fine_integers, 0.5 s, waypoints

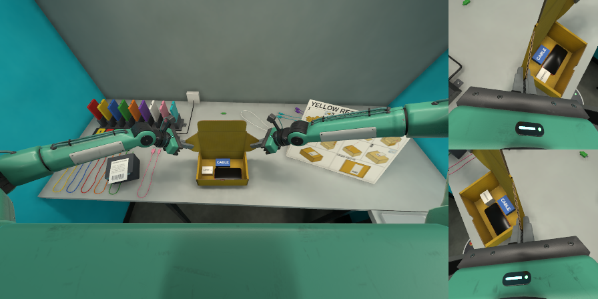R 559 -132 145, 28 64 -72, 90 -43 -3, 2. L 555 155 145, 30 -64 -71, -89 -45 3, 2. Base. Head 0 55. Camera 127 1 732, 57 0 -82, 0 -100 0
55884,-13232,14547,-21844,-13568,-8600,204,55502,15495,14462,22016,-13287,8725,198,0,0,0,13,9616

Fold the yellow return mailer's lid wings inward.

54682,-12210,14415,-24582,-10269,-9545,36,54287,14505,14339,24728,-9821,9735,0,1,-9,4,13,9614
